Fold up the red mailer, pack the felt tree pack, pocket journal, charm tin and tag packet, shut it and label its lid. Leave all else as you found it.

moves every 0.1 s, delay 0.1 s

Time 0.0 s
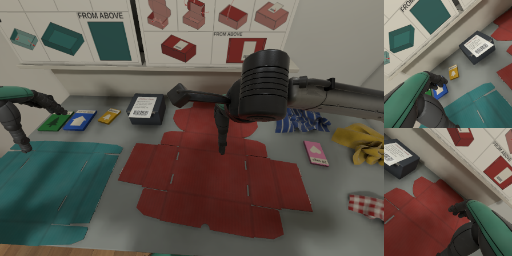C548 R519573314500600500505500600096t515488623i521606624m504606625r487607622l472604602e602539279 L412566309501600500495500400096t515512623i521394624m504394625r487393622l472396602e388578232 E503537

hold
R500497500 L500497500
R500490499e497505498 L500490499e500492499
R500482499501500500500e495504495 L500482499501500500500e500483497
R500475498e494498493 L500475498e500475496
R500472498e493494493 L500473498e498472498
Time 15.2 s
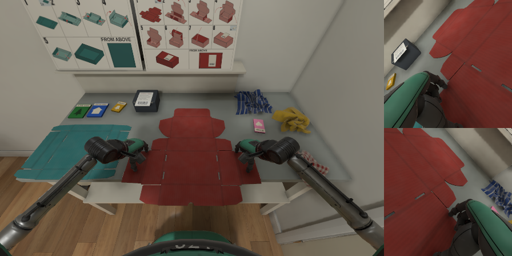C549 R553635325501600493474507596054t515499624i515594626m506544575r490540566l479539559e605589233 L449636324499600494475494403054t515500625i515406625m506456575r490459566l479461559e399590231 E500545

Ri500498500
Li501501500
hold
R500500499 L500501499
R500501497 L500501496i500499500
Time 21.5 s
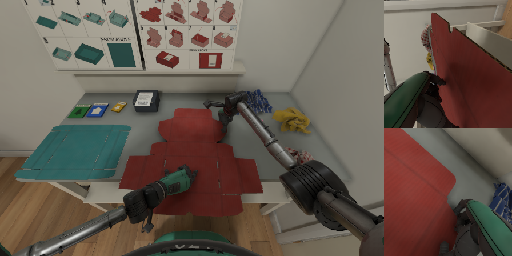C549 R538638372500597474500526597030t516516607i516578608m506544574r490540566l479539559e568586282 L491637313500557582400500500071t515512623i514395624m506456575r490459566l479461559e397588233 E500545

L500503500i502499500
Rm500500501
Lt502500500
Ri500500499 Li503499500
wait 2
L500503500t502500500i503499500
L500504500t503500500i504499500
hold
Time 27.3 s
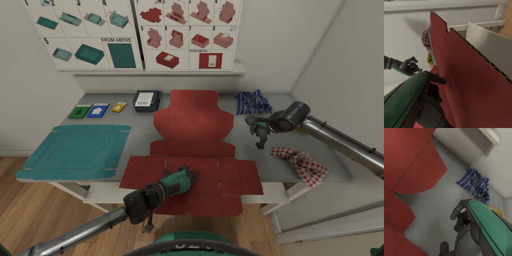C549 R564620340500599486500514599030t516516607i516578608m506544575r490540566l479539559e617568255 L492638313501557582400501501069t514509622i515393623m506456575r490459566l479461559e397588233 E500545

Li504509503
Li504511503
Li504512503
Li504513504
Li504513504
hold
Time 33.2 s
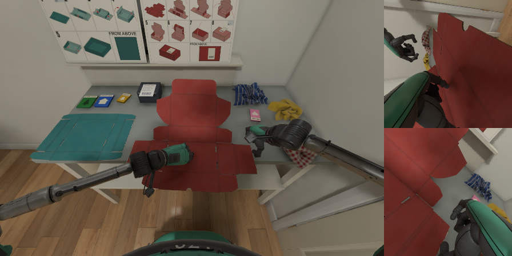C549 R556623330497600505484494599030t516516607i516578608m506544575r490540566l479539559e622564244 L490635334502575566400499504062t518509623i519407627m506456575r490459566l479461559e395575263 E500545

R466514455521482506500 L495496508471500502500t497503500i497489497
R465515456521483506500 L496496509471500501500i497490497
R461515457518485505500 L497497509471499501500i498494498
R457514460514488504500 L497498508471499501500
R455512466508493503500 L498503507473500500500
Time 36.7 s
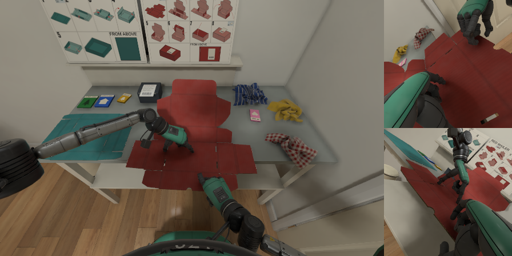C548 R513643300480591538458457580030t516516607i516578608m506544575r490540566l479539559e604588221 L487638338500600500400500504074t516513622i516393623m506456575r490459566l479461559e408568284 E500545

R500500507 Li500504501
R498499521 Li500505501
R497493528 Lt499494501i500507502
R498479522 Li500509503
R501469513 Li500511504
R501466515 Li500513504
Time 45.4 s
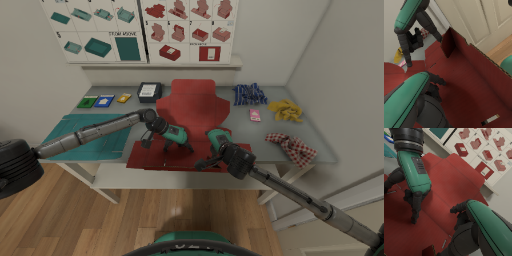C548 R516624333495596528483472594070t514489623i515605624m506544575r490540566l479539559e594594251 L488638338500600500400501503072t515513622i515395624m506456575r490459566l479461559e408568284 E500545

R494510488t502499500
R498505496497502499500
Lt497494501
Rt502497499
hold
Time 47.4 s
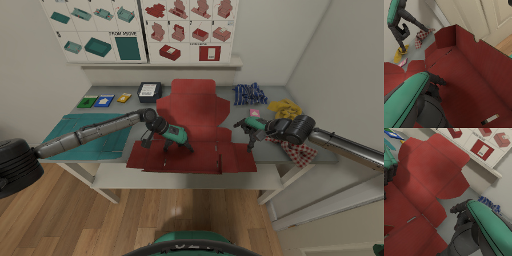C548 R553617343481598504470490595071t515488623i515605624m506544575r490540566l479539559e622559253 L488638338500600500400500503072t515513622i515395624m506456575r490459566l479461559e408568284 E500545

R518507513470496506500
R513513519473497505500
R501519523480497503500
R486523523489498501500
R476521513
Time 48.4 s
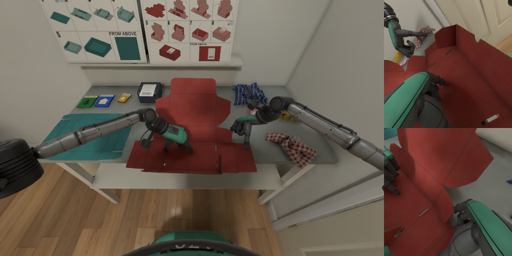C548 R548626344474585455463534586072t515488623i515606624m506544575r490540566l479539559e609567271 L487638338500600500400500503072t515513622i516395624m506456575r490459566l479461559e408568284 E500545

R466483485 Li502513503
R458491498497499500500
R457499510496499499500e474508526
R462507520496500498500e468508530
R470513524497500498500e468507527
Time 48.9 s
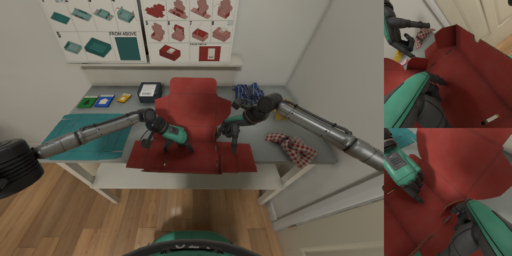C548 R531619338474584453463536585071t515488623i514605624m506544575r490540566l479539559e606568274 L487638338500600500400500503072t515513622i515395624m506456575r490459566l479461559e408568284 E500545

R479517523497500499500i501501500
R488515518
hold
Ri501502499
R500501501
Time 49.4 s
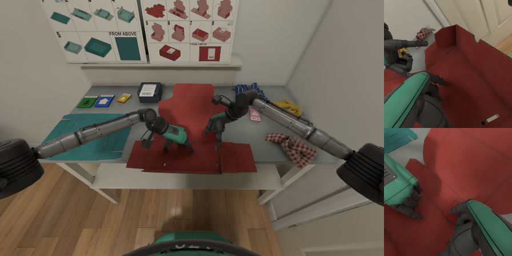C548 R522625346476583449464541584071t515488623i516605624m506544575r490540566l479539559e594570283 L488638338500600500400500503072t515513622i515395624m506456575r490459566l479461559e408568284 E500545

hold
hold
R500501502i500502500
R500502504i499502500
hold
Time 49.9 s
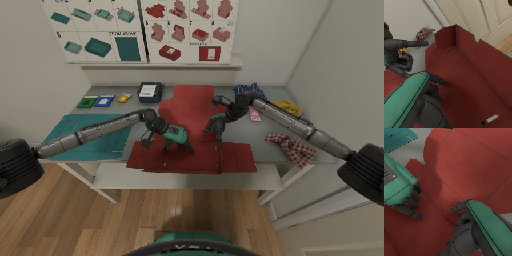C548 R522625346476583450464540584072t515488623i516606623m506544575r490540566l479539559e594571283 L487638338500600500400500503072t515513622i515395624m506456575r490459566l479461559e408568284 E500545

hold
hold
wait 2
Lt498494501
hold
R505497496500500500500
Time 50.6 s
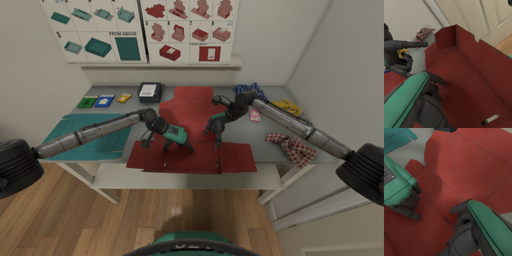C548 R522625347476583450464540584071t515488623i516605624m506544575r490540566l479539559e593571283 L487638338500600500400500503072t515513622i515395624m506456575r490459566l479461559e408568284 E500545

R518486482502500501500
R533481473504500502500i499503499
R547488477504500502500i499502499
R552497480507499501500i500501500
R549500475517498498500i500499501
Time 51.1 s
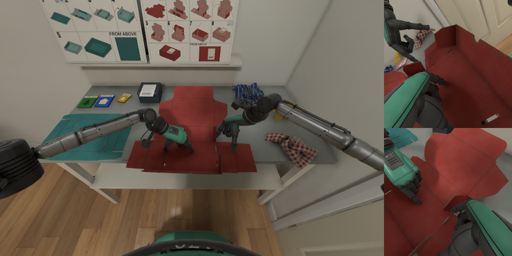C548 R537619338474586455463534587072t515488623i515607623m506544575r490540566l479539559e607567273 L487638338500600500400500503072t515513622i515395624m506456575r490459566l479461559e408568284 E500545

R540501467526498496500
R531502463531498497500 Lt497494501
R523504465530498498500
R512505475522498500500
R503506486514499502500
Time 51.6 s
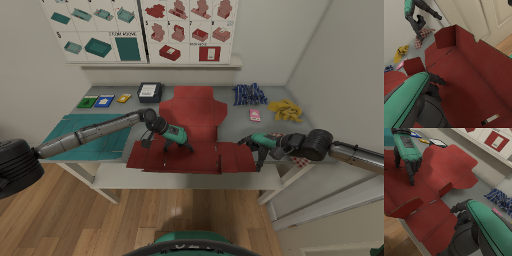C548 R555621322480598502461490591071t515488623i515606623m506544575r490540566l479539559e628545242 L487638338501600500400501503072t515513622i515395624m506456575r490459566l479461559e408568284 E500545

R501507492510500502500
R501507492509500501500
R502507492509500501500 L497515498
R502507492509500501500
R501507492510499502500
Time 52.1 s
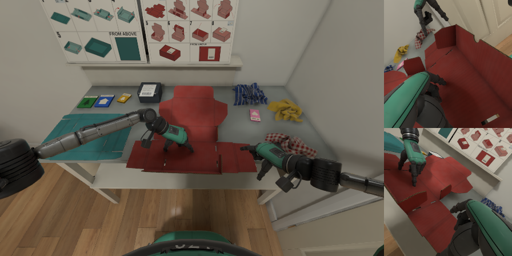C548 R555624318477596518461474588071t515488623i515606623m506544575r490540566l479539559e629541239 L487638338501600500400501503072t515513622i515395624m506456575r490459566l479461559e408568284 E500545

R501508492511499502500 Lt498494501
R501509491511500502500
R501508491512500502500
R500508491512500502500
R500509491512499502500
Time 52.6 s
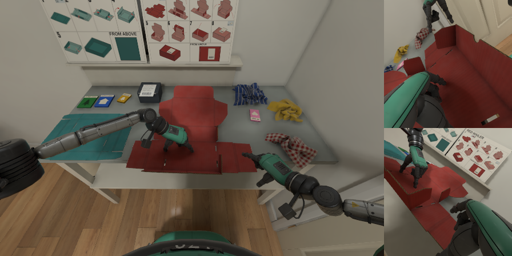C548 R556628313474589538461454580071t515488623i515606623m506544575r490540566l479539559e629542237 L487638338500600500400501503072t515513622i515395624m506456575r490459566l479461559e408568284 E500545

R500510491513499503500
R499517490519499507500
R497525488525498510500e490546494
R494533486529497514500
R491537489530496516500
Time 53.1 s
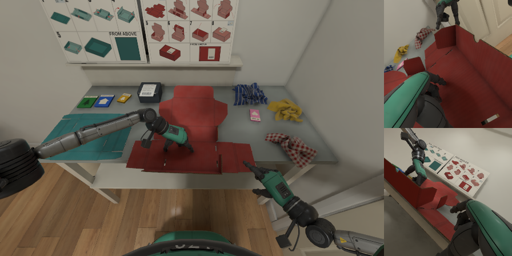C548 R555635308464569563467427560071t515488623i515606623m506544575r490540566l479539559e627553234 L488638338501600500400501503072t515513622i515395624m506456575r490459566l479461559e408568284 E500545

R489542491526495516500
R489544495521496513500
R489541502514497508500e453550522
R490536512e462531539
R494521525e476513542
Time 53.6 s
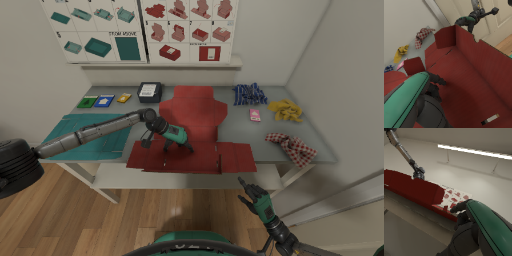C548 R549656306447530579484405526071t515488623i515606623m506544575r490540566l479539559e603590242 L487638338501600500400501503072t515513622i515395624m506456575r490459566l479461559e408568284 E500545

R497504530e492500530
R498487525499501499500e508490515
R498476513
R495470505
R490469503 L497514498i502514503
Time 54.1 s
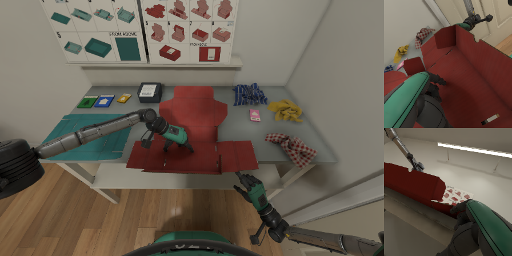C548 R547649315448531579483405526070t515488623i515602625m506544575r490540566l479539559e606585249 L487638338501600500400501503072t515513622i515395624m506456575r490459566l479461559e408568284 E500545

R483472503i500504499
R478477502i501505498
R476483502i501506498 Li501514504
R476488502i501505498
R481493502i501507498
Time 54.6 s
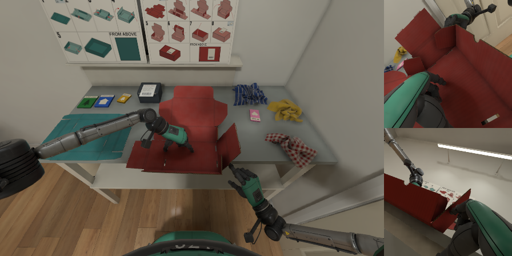C548 R538639315448531580483405526070t515488623i515602625m506544575r490540566l479539559e610581249 L487638338500600500400501503072t515513622i515395624m506456575r490459566l479461559e408568284 E500545

Ri502507497
Ri502507498
hold
Li502513503
Ri501500500
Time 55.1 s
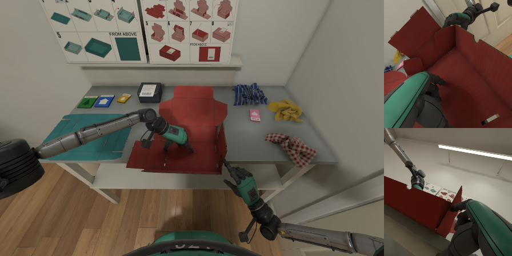C548 R535638315448531579483405526073t515488623i515610622m506544575r490540566l479539559e610581249 L487638338500600500400500504072t515513622i515395624m506456575r490459566l479461559e408568284 E500545

Ri501499500
Ri501498500
R507504499i501497501
R519508494i501494502
R523509486498502499500i501491503
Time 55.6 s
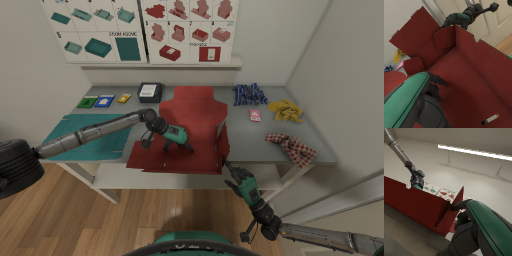C548 R538639314448531580484405526074t515488623i515611621m506544575r490540566l479539559e610581248 L488638338500600500400500504072t515513622i515395624m506456575r490459566l479461559e408568284 E500545

R517504478496507498500i501488505
R503491475493514496500i502485505
R491476480489521495500i503485505
R482466492486524494500i500499500
R477464502482523494500i499508498
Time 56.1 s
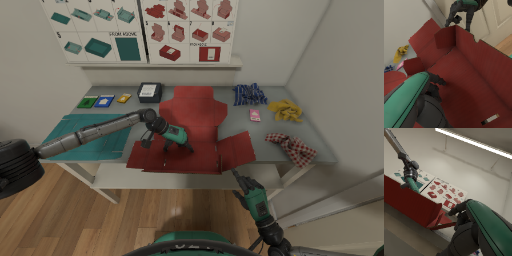C548 R540634305469543585487410541066t515488623i517595627m506544575r490540566l479539559e615576241 L487638338501600500400501504072t515513622i515395624m506456575r490459566l479461559e408568284 E500545

R474468514478519494500i499510497e498503501 Li503514504
R471473525474513495500e492509512
R471477531471509496500e487513521
R471479531470506497500
R476480524470501496500
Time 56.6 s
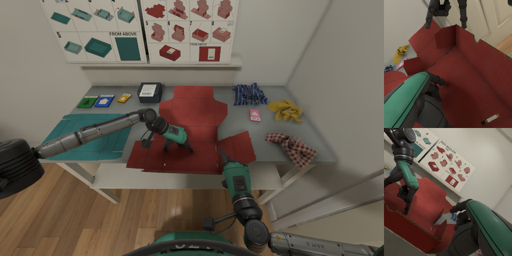C548 R526619315496581558496441581071t515488623i515605623m506544575r490540566l479539559e611580246 L487638338500600500400500503072t515513622i515395624m506456575r490459566l479461559e408568284 E500545

R483482514470496495500
R488485506470492495500 Li502513503
R491487503470490496500e493491533
R493487501470489496500
R493487501471489496500
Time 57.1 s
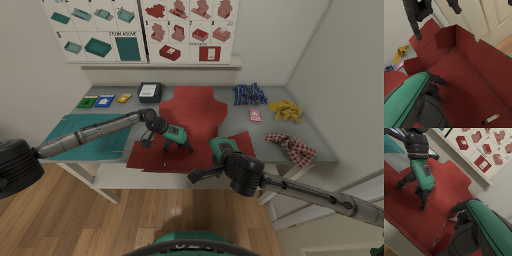C548 R520611316500600510481490598071t515488623i515606623m506544575r490540566l479539559e605579262 L487638338501600500400501503072t515513622i515395624m506456575r490459566l479461559e408568284 E500545

R494490501478492497500
R497495501488496499500
hold
hold
hold
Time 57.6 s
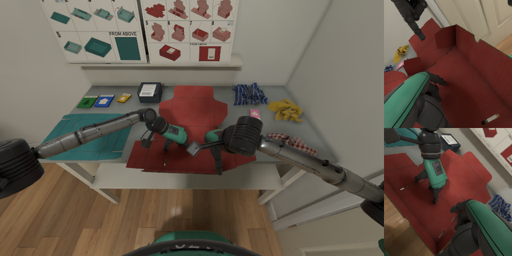C548 R518608315502599490474511596071t515488623i515606623m506544575r490540566l479539559e602578269 L487638338501600500400501503072t515513622i515395624m506456575r490459566l479461559e408568284 E500545

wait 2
Rm500500501
Ri502500500m499501513r500500504l500500502
Ri504500501m498513534r499503529l501497515
Ri505500501m498543546r496530552l498512540
Rm499554535r496559548l494546546
Ri502500500m500546516r498557525l492566526
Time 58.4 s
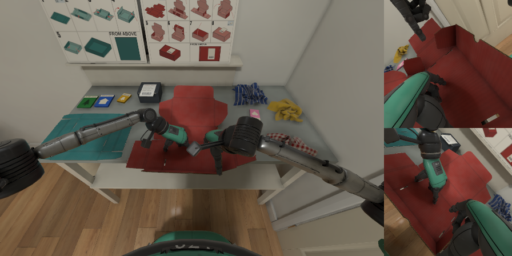C548 R518608315502599490474511596078t515488623i519606624m504557610r489543597l480536578e602578269 L487638338500600500400501503072t515513622i515395624m506456575r490459566l479461559e408568284 E500545

Rm500526502r501538504l492552503
Rr501517498l499523494
Rl500508496
Rm500502500 Li501514503
hold
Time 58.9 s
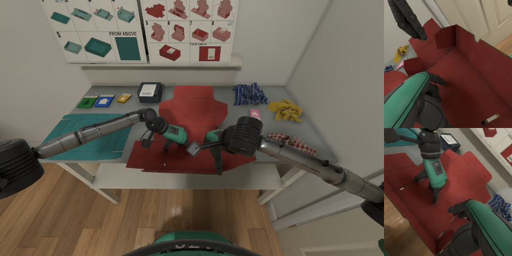C548 R518608315502599490474511596096t515488623i521603625m504606625r487607621l472603603e602578269 L487638338500600500400501503072t515513622i515395624m506456575r490459566l479461559e408568284 E500545

hold
hold
hold
hold
Li502514504
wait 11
Li503513503
hold
hold
hold
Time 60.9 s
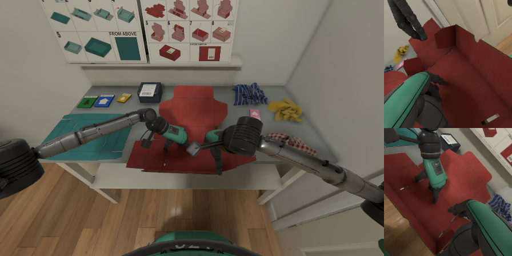C548 R518608315502599490474511596096t515488623i521603625m504607625r487607621l471605602e602578269 L487638338501600500400501503072t515513622i516395624m506456575r490459566l479461559e408568284 E500545

hold
hold
hold
hold
hold
hold
hold
Li502514504
hold
hold
hold
hold
Li502513503
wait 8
Li501514503
hold
hold
hold
hold
hold
hold
hold
Li502514504
hold
hold
